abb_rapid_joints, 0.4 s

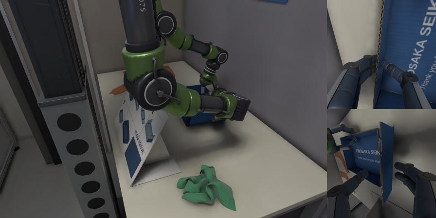R joints -10 -3 71 85 -71 66, 423 31 117, 12 62 -77, -1 -78 -63, 56, tips 0 -37 145, 12 35 147, -12 36 146. L joints 3 24 41 -3 -93 -8, 538 246 44, 21 -3 -98, -97 8 -21, 0, tips 0 6 145, 12 -8 146, -12 -8 147. Torso joints 842. Base. Camera 0 -667 625, 23 81 -53, 95 -30 -4
T_ROB_R: MoveAbsJ [-10.5,-3.2,71.5,85.5,-71.0,65.8], vmax, fine, tool0;
T_ROB_R: g_MoveTo 55.7;
T_ROB_R: Set_thumb [0.0,-37.3,145.3];
T_ROB_R: Set_index [11.5,35.3,146.7];
T_ROB_R: Set_middle [-11.5,35.6,146.3];
T_ROB_L: MoveAbsJ [3.2,23.8,41.2,-3.0,-92.6,-7.6], vmax, fine, tool0;
T_ROB_L: g_MoveTo 0.0;
T_ROB_L: Set_thumb [0.0,6.1,145.5];
T_ROB_L: Set_index [11.5,-8.5,145.9];
T_ROB_L: Set_middle [-11.5,-8.3,146.7];
Set_torso [842.1];
Set_base [0.0,0.0,0.0];

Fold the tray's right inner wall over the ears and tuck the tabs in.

T_ROB_R: MoveAbsJ [0.0,-4.3,70.5,83.3,-80.6,61.2], vmax, fine, tool0;
T_ROB_R: g_MoveTo 55.8;
T_ROB_R: Set_thumb [0.0,-37.8,145.5];
T_ROB_R: Set_index [11.5,35.7,146.7];
T_ROB_R: Set_middle [-11.5,36.0,146.4];
T_ROB_L: MoveAbsJ [3.3,24.3,39.2,-3.0,-91.4,-7.5], vmax, fine, tool0;
T_ROB_L: Set_thumb [0.0,-5.8,140.9];
T_ROB_L: Set_index [11.5,6.3,138.6];
T_ROB_L: Set_middle [-11.5,9.8,137.7];
Set_base [0.0,-0.1,0.0];
